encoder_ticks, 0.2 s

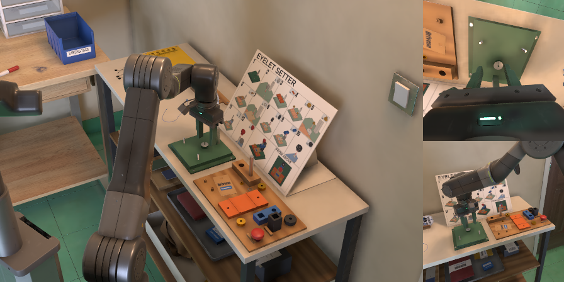R joints -25 52 59 0 70 34, 655 210 65, 0 -1 -100, 15 99 -1, 48. Torso joints 425. Base. Camera -493 -709 1136, 63 50 -59, 62 -79 0
1758,2635,2717,2044,2841,2435,48,425,0,0,2048

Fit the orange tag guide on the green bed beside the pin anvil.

1789,2594,2786,2044,2814,2434,77,425,0,0,2048
